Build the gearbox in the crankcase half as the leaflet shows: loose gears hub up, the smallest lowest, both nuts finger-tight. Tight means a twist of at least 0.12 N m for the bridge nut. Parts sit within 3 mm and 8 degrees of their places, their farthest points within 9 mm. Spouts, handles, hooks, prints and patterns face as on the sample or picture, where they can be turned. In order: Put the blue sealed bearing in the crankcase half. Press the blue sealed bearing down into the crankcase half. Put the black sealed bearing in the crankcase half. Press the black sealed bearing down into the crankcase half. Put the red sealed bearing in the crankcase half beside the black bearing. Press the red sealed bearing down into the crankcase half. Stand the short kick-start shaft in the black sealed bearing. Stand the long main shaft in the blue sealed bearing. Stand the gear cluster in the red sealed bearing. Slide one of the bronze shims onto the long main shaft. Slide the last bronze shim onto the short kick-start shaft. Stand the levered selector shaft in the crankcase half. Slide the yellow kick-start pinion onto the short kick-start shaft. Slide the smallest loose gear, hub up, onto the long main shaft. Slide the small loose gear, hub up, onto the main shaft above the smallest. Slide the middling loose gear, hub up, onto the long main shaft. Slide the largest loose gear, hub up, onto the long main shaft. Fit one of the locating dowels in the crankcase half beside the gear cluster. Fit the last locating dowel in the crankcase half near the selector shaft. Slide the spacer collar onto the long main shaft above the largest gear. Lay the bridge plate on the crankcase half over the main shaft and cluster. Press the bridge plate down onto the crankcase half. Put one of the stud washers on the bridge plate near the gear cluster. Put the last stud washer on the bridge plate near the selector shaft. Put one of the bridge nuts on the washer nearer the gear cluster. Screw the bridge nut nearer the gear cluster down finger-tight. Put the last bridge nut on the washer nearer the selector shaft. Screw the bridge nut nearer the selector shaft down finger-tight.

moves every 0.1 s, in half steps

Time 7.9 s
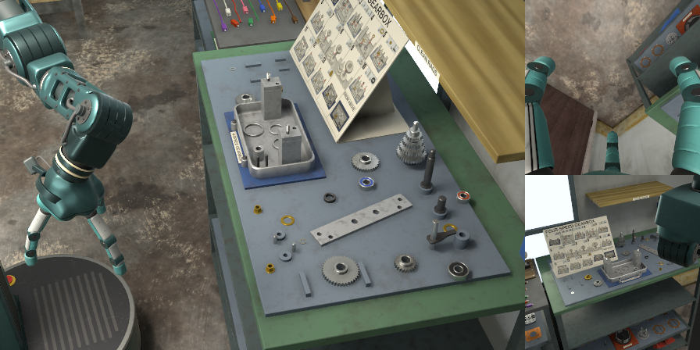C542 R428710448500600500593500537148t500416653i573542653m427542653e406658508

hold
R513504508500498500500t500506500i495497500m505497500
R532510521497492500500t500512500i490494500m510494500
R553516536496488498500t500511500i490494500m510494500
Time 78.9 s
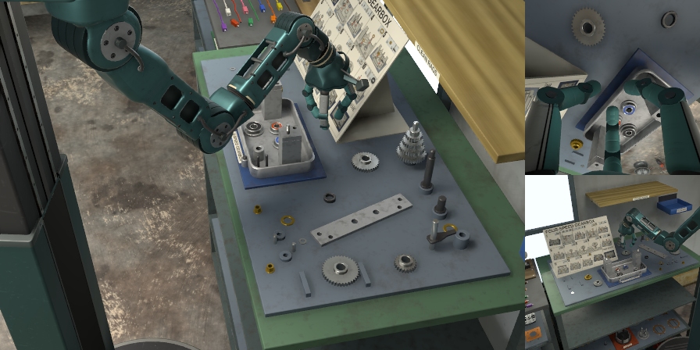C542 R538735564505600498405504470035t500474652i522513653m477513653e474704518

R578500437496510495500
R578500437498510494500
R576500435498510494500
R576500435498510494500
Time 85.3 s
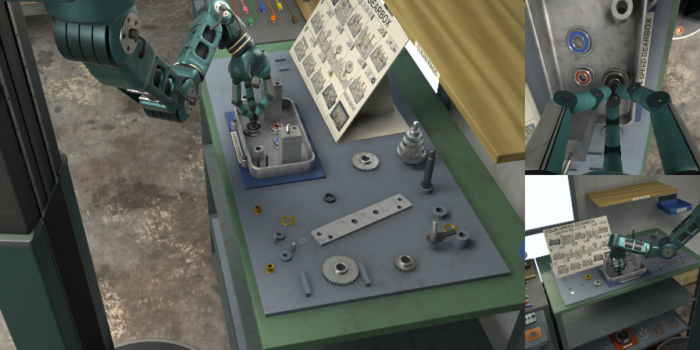C542 R495747588508599491406510531009t500489651i511507652m487507652e455700536

Ri459481463m541480464
Rt500526482i459481463m541480463
Ri459481463m541481463
R502502499498500501500i459481463m541481463
R502504496498500504500i459481463m541481463
R502506496i459481463m541481463
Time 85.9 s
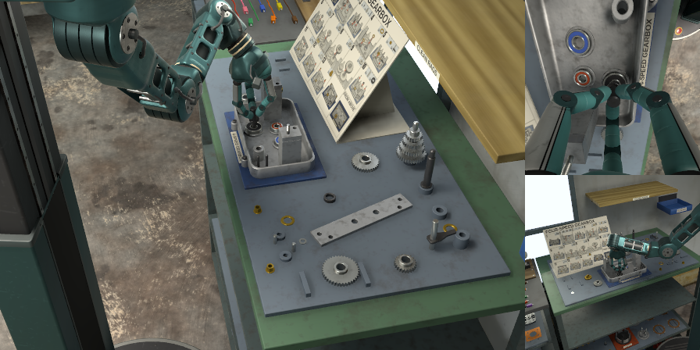C542 R495747588507599490405510531009t500489651i511507652m487507652e456700536

R500508497i459481462m541481463
R500510500i459481462m541481463
R500508500i459481462m541481463
R499506498i459481464m541481464
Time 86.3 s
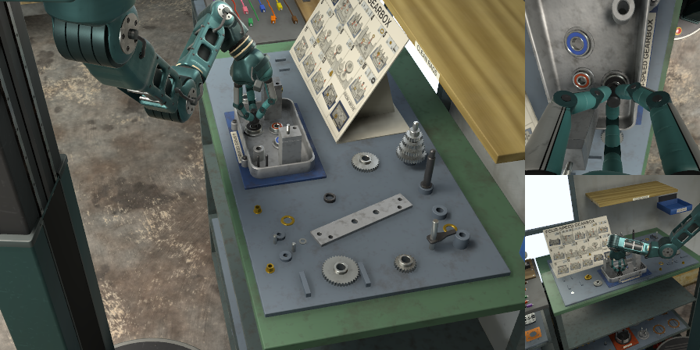C542 R496748587506599490405509531009t500489651i511507652m487507652e456700536

Ri459481464m541481464
R500506500i459482464m541481465
Rt500525483i459482464m541481464
Ri459482464m541481464
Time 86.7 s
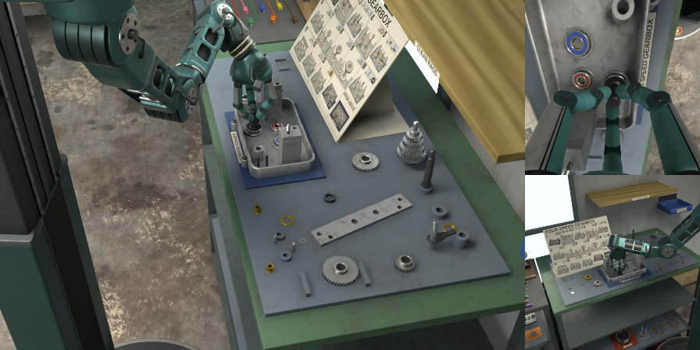C542 R496748587506599490405509531009t500489651i511507652m487507652e456700536

R499502498i459482464m541481464
R499492498i459482464m541481464
R500484500i459482463m541481464
Ri459482463m541481463
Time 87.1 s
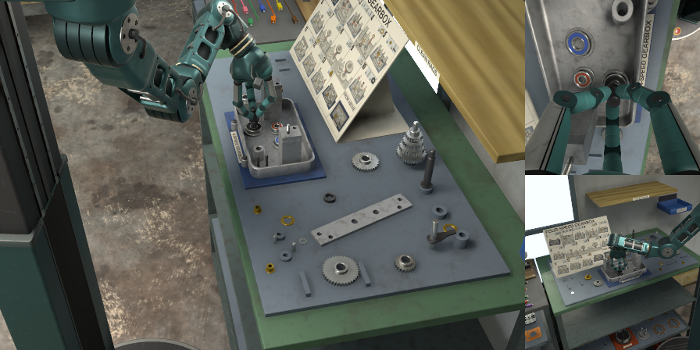C542 R496747587506599490405509531009t500489651i511507652m487507652e456700536

Ri459482463m541481463
Ri459482463m541482463
Ri459482463m541482463
R500500500501500502500i459482463m541482463
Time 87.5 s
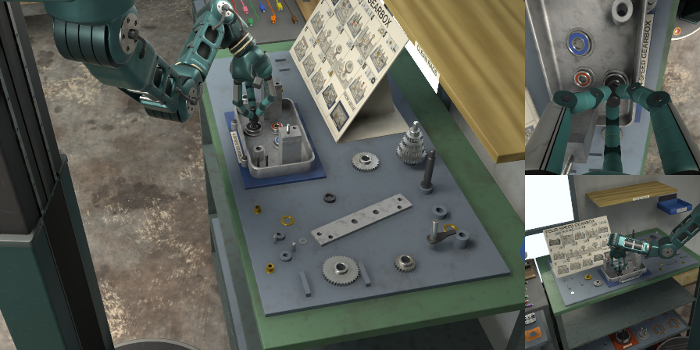C542 R496746587506599490405509531009t500489651i511507652m487507652e456700536

R500504500506500508500i459482463m541482463
R502508499509500509500i459482463m541482463
R502508499506500505500t500525484i459482463m542482464
R499508498i458482463m542482463
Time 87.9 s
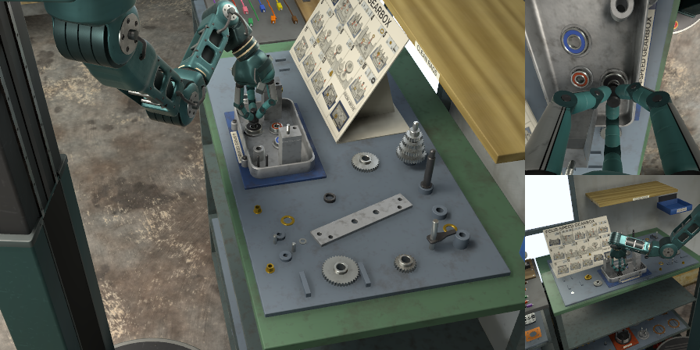C542 R496748587501600495405503531009t500489651i511507652m487507652e457701534

R499508498t500524484i458482463m542482463
R500506500i458482463m542482463
Ri459482464m541482464
Ri459482463m542482463
Ri458482463m542482463
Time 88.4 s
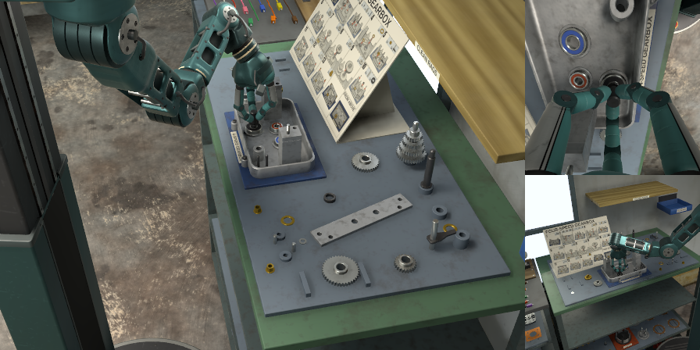C542 R496749587501600495405503531009t500489651i511507652m487507652e457701534

Ri458482463m542482463
R498504501i458482463m542482463
R498510501i458482463m542482463
R499516498i458482463m542482463
R498522497i458483463m542482463
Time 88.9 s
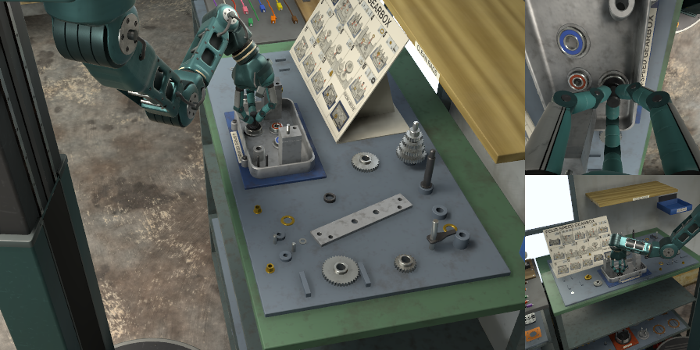C542 R495750587501600495405503532009t500489651i511507652m487507652e457702534

R496524495i458483463m542483463
R497528492t500523485i458483464m542483464
R496534491i459483464m542483464
R496534491t500528480i462478465m538478466
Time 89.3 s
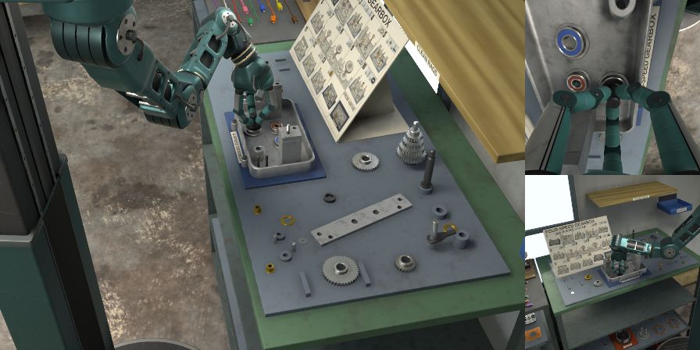C542 R495752587502600496405503532009t500489651i511506651m487507652e456702533

R497528492
R499514496
R500502500
R500502500
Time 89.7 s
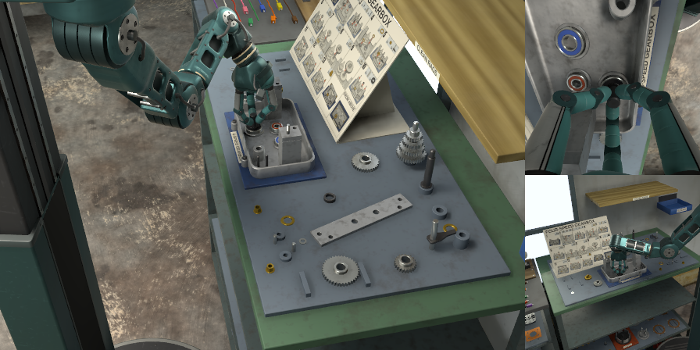C542 R495752587501600495405503531009t500489650i511507652m487507652e456702534

hold
hold
R499502498t500518489i474485482m526485482
Rt500503499i495497498m505497498
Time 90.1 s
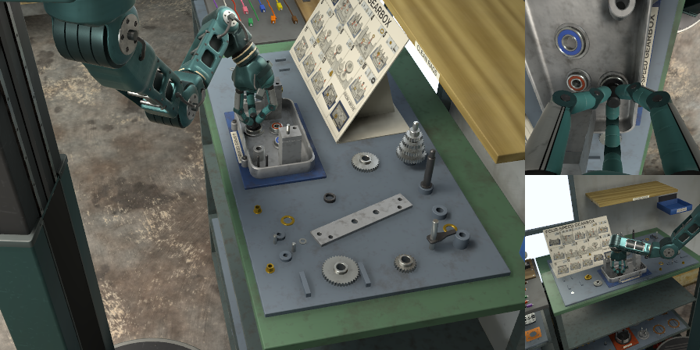C542 R495752587501600495405503531010t500489651i512507652m487508652e456702534

R499500498t500499500i501500500m499500500
R499500498t500499500
Rt500499499i501501499m499500499
Rt500498499i501501499m499501499
Rt500498499i502501499
Rm499501500
R500496500t500497500i503502500m498501500
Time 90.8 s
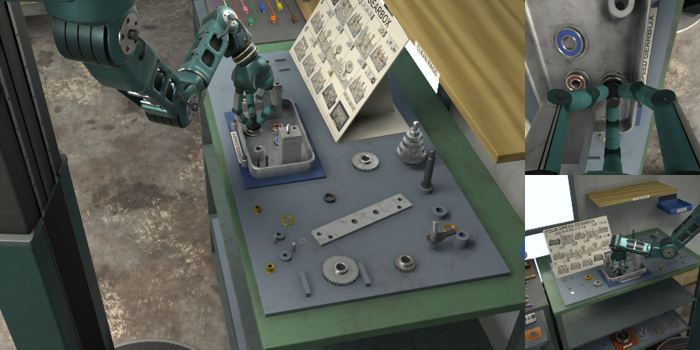C542 R495752587501600495405503531017t500485650i514508652m484509652e456702534

R500484500t500491501i507504501m494504500
R502468499t500491502i507504501
R506456498t500493502
R513448493499498498500
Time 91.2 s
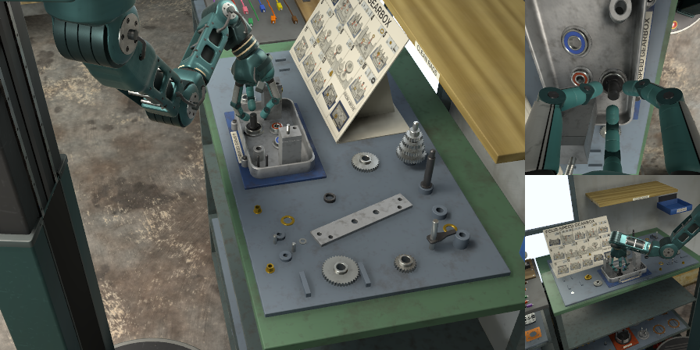C542 R496745587501600495405503531032t500476652i521512652m478512652e457701534

R536444481499494496500t500498500
R561446468501492494500t500499500
R578458458501492494500
R589470453501490492500
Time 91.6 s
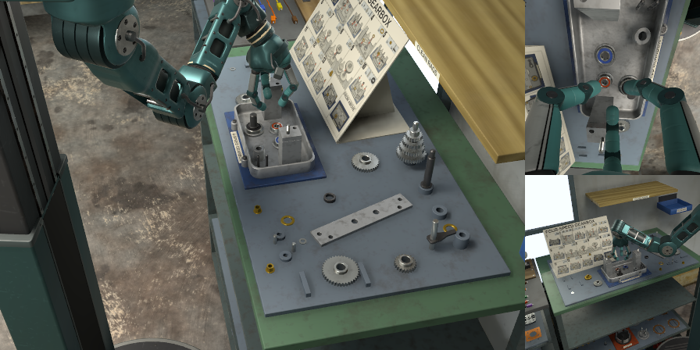C542 R508734581505600495404506526035t500474652i522513653m478513652e462701532

R592480450501490492500
R591486449501488492500
R591492449502488489500
R594494449501488487500
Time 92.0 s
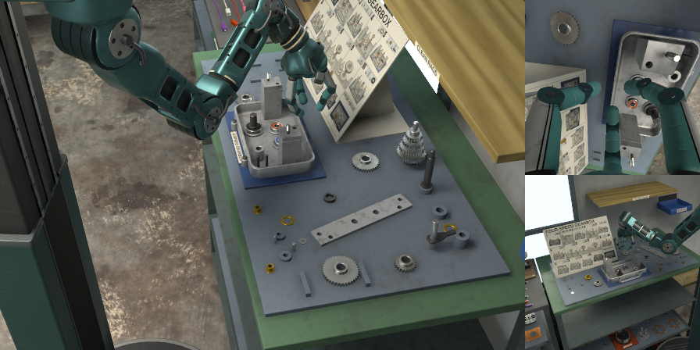C542 R528731570512599497402512518035t500474652i522513653m478513652e469703526

R594496449501486487500
R594498449499486488500
R594500449500488490500
R594500449502488489500
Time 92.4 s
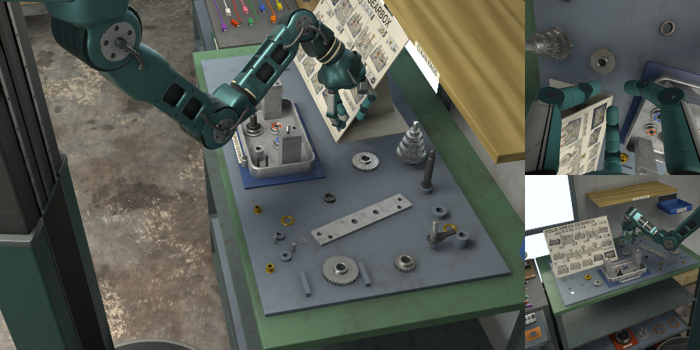C542 R550730559520598499402520508035t500474652i522513653m478513652e476703519

R592500450501488487500
R592500450499488488500
R592500450500488490500
R591500452500490490500
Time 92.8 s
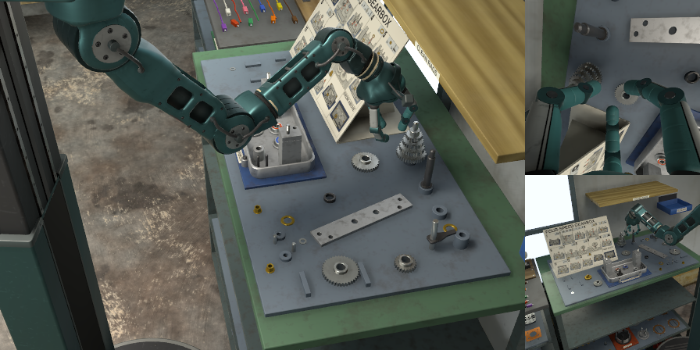C542 R568730549527596500404527500035t500474652i522513653m478513652e485700514

R585500454499492491500
R575500461500494493500
R558500471499496496500
R539498479500498497500
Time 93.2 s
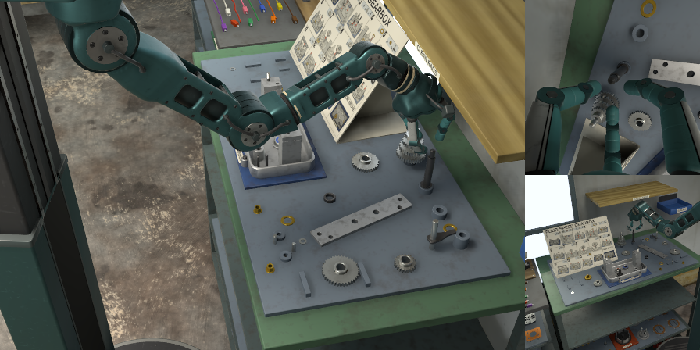C542 R586730540531595502405531495035t500474652i522513653m478513652e493695510

R521498488500498497500
hold
hold
hold
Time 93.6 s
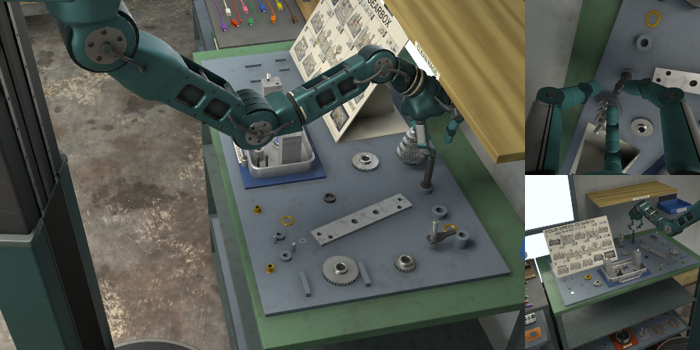C542 R590730537533595502406533493035t500474652i522513653m478513652e495694509

R500526503t500502500i497499500m502499500
R501550502t500505500i496497500m504498500
R500554500
R499542498t500505500i495497500m504498500
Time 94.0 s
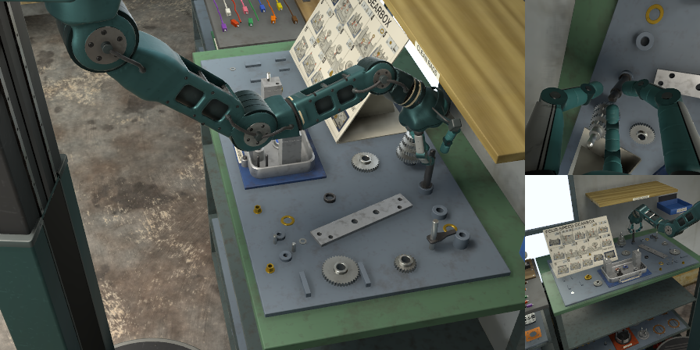C542 R590738538532595502406533493028t500478652i519511653m480511652e494695509

R497528500t500505500i495497500m504498500
R498516501t500505500i495497500m504498500
R500506500t500505500i495497500m504498500
Rt500505500i495497500m504498500
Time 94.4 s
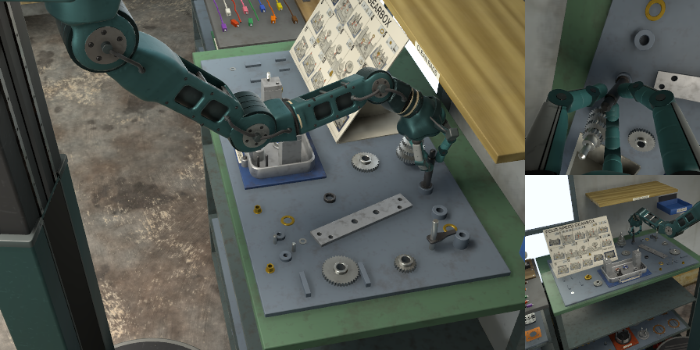C542 R590743538533595502406533493018t500483652i514508653m484509652e494695509

Rt500503500i499499499m504498500
Rt500501500i498499499m501500500
Rt500513493i483490489m515491491
Rt500522486i471483479m526485480
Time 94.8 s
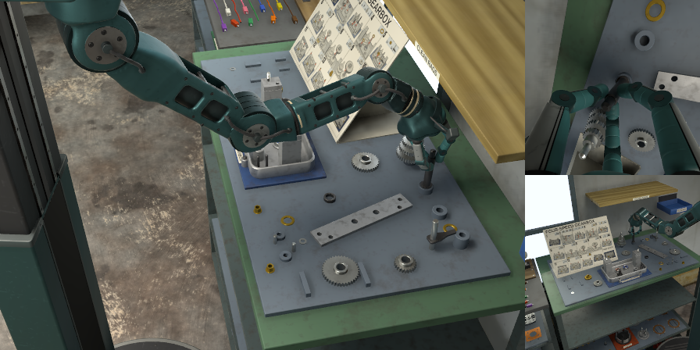C542 R590742537533595502406533493013t500486653i513507653m486508652e494695509

Rt500523486i470483478m528484479
hold
hold
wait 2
R501496502
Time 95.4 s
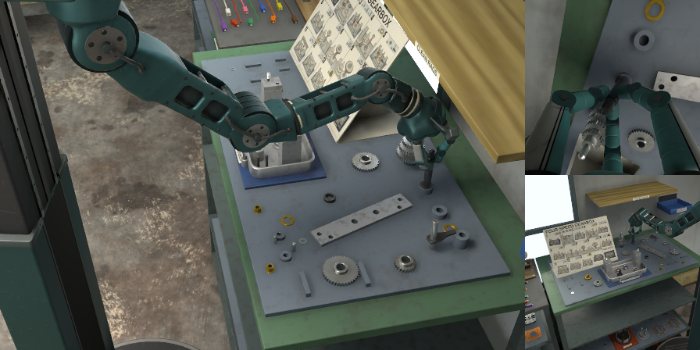C542 R590743537532595502406532493011t500487652i512507652m487507651e494695509

hold
hold
hold
R500474500
R497450502500502500500
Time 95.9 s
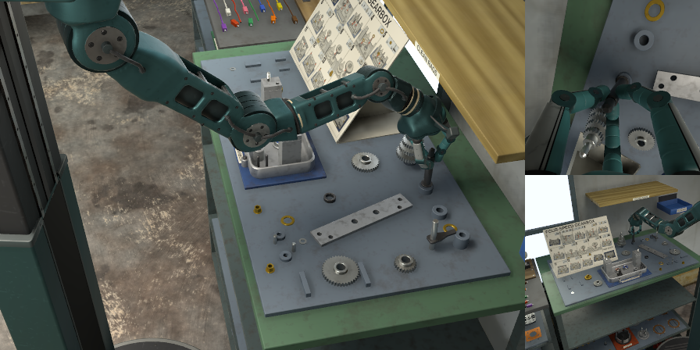C542 R590740538532595502406532493011t500487652i512507652m487507651e494695509

R478438511501504502500t500523486i470483477m528484479
R454440521501508502500t500525483i467481472m532482474
R429458532501512502500t500528481i464479468m535480470
R412480542501514504500t500529480i463479466m536480468
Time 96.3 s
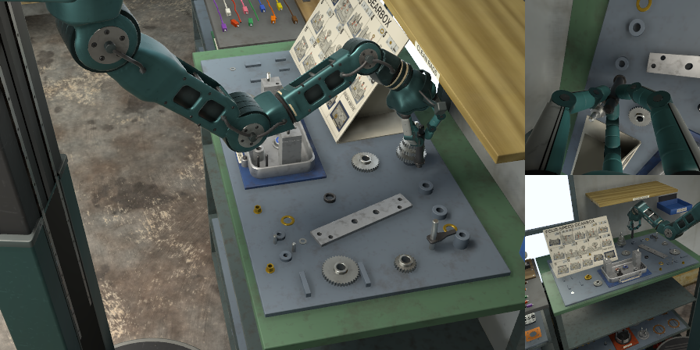C542 R581729542532595501405532499010t500488651i511507652m487507651e489698512

R404496547500516507500
R404500547502518506500i463479466m536480468
R404502545501520504500
R404500545499520506500
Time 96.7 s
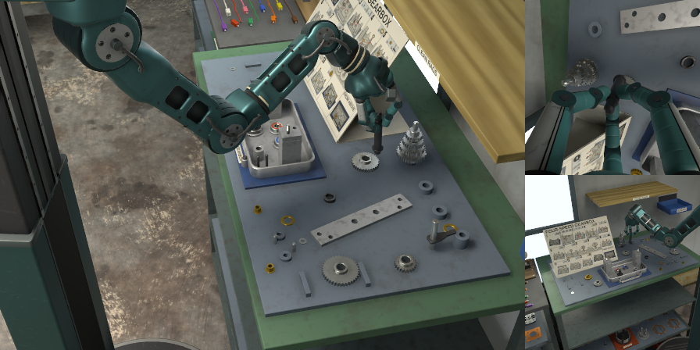C542 R560728552529596498405529512010t500488651i511507652m487507651e479703517

R402500546499520506500
R402500546499520506500
R404500545499520506500
R405500546501520504500
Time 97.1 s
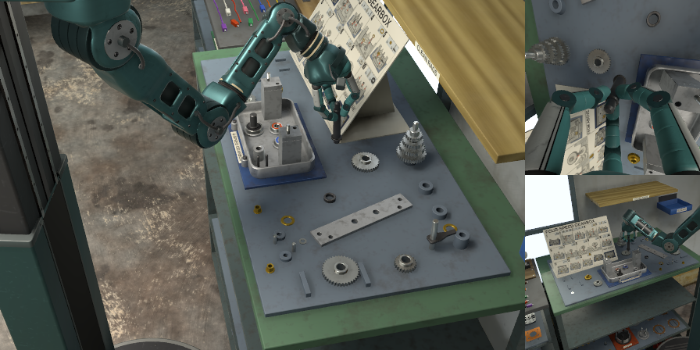C542 R541728561525597495406526524010t500488651i511507652m487507651e470704523

R405500546501518504500
R407502545499516506500
R416508541498514504500
R429516534500510503500
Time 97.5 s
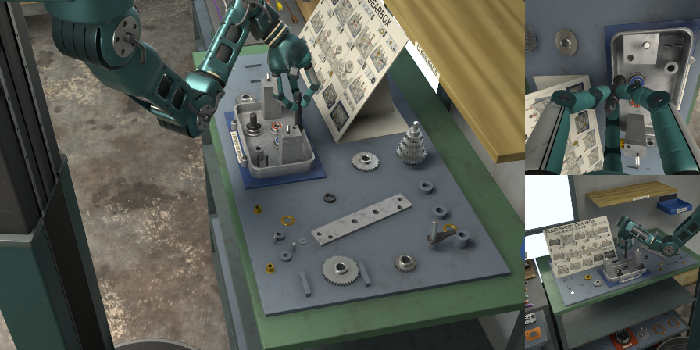C542 R519729571522597491410523537010t500488651i511507652m487507651e462703529

R452524522500506503500
R475530510500504503500
R492520503
Rt500528481i462479466m536480468
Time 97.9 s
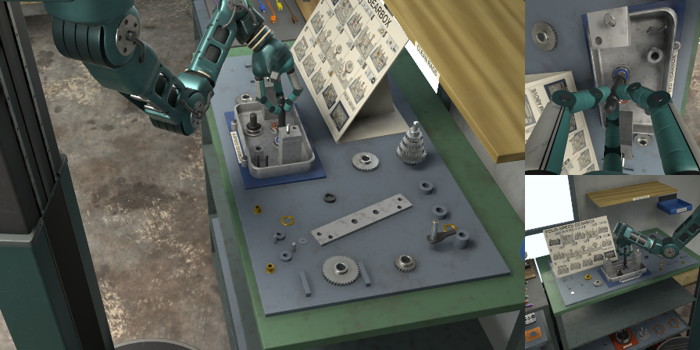C542 R512734575520597490411522540010t500488651i511507652m487507651e459704530

Ri462479466m536481468
Ri462479466m536481468
Ri462479466m536481468
Ri462479466m537481468
R499500498i462480466m537481468
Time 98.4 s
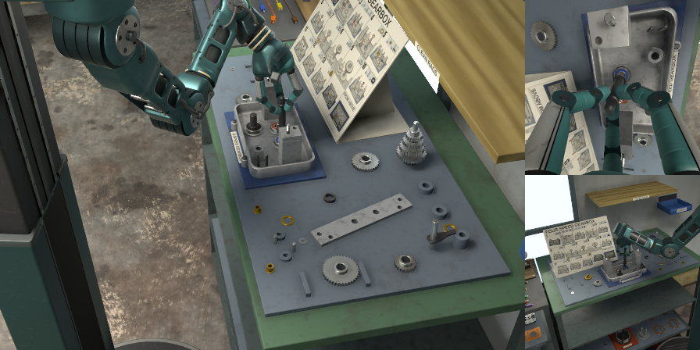C542 R512734575520598491411522540010t500488651i511507652m487507651e459704530

Ri462480466m537481468
Ri462480466m537481468
Ri462480466m537481468
Ri462480466m537481468
Ri462480466m537481468
R500500497i462480466m537481468
R500504497i462480466m537481468
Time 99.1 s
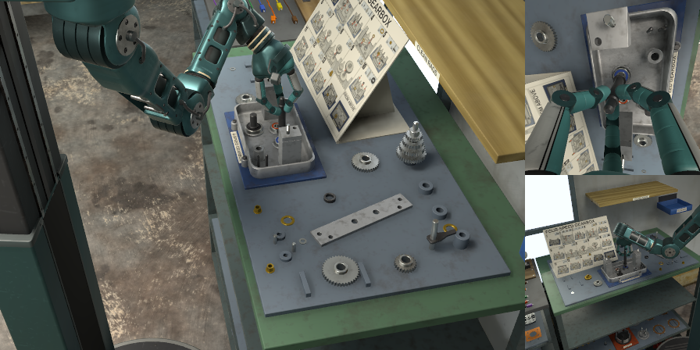C542 R512735574520598491411522540010t500488651i511507652m487507651e459704530

R500508497498500501500i462480466m537481468
R500508497i462480465m537481467
R500508497i462480465m537481467
R499508498i462480465m537481467
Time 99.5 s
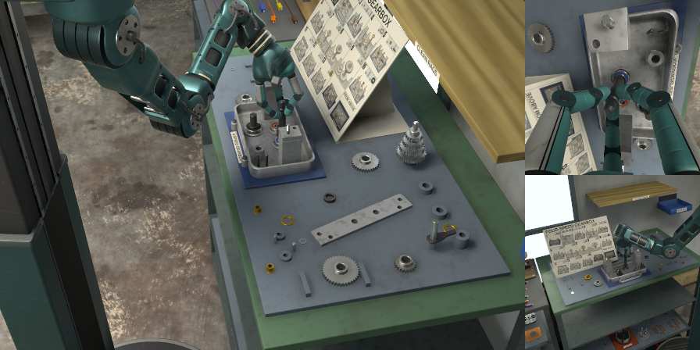C542 R512737574519598490411522540010t500488651i511507652m487507651e459704529

R500506500i462480465m537481467
Ri462480465m537481467
Ri462480465m537481467
Ri462480465m537481467
Ri462480465m537481467
R500502500i462480465m537481467
R500510500i462480465m537481467
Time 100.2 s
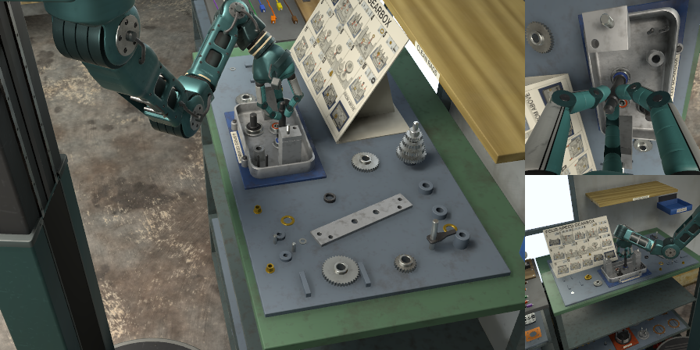C542 R512738574519598490411522540010t500488651i511507652m487507651e459704529

R499518498i462480465m537481467
R496520495i462480465m537481467
R496522495i462480465m537481467
R497528492i462480465m537482467
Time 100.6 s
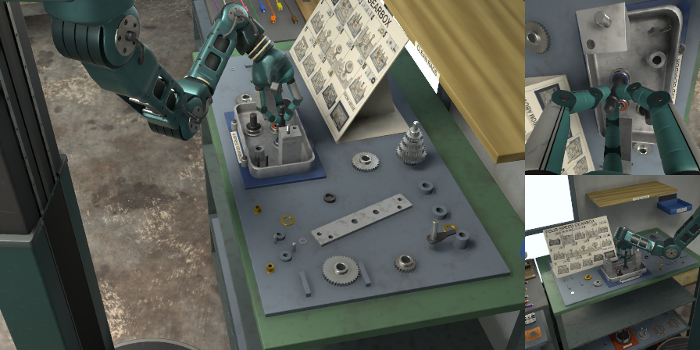C542 R512740574520597491411522540009t500488651i511506652m488507651e459705528

R496532491i462480467m537482468
Rt500529480m535480469
R499522496
R502506499
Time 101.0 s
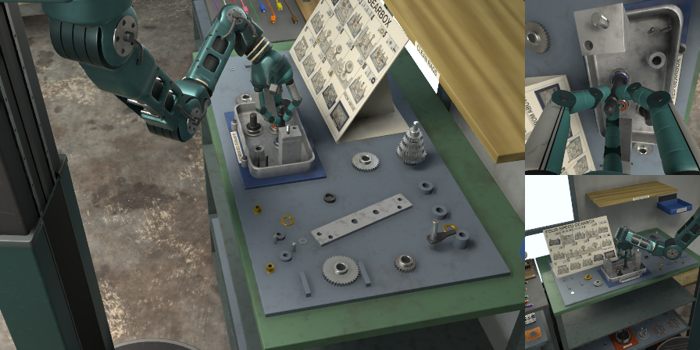C542 R511740574521597491411523540009t500488651i511506651m487507650e458705528

R503500500
R503500500
hold
hold
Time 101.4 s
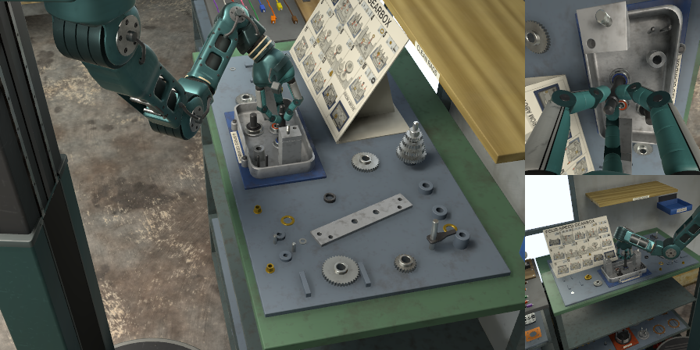C542 R512740574519598490411522540009t500488651i511506651m488507651e459705528

R499500498t500515491i479488486m520488487
R500498500t500499500i499500500m501500500
Ri501500500m499500500
R500498500t500499500i501501500
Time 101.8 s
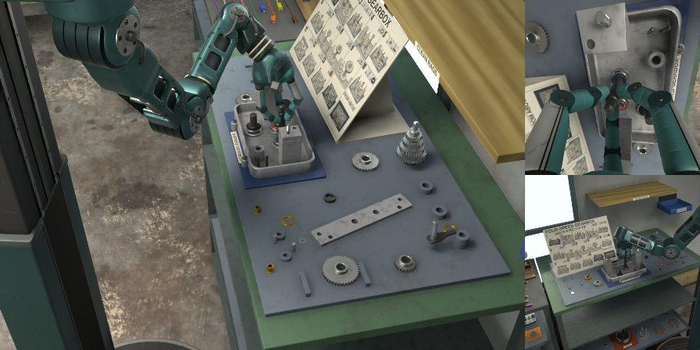C542 R511740574519598490411522540013t500486651i512507652m486508651e459705529

Rt500499499i501501499m499500499
Rt500498499i501501499m499501499
Rt500498499i501501499m498501499
hold
R500496500t500497501i504502501m497502501
R500482500t500490502i509505501m492505502
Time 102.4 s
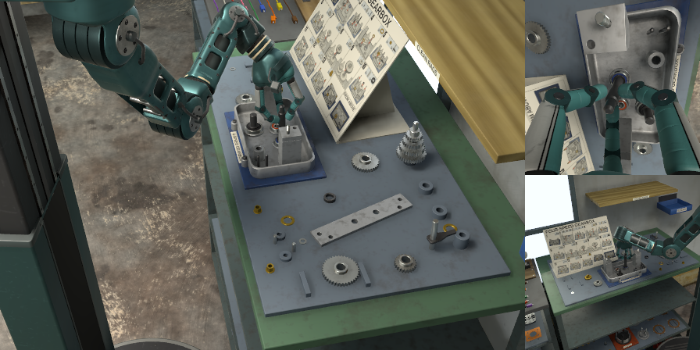C542 R511740574519598490411522540018t500483651i515508651m484510650e459705529

R500468500t500489502i509505501
R500464500i507504500
R502464499t500496500i504502500
R510468497
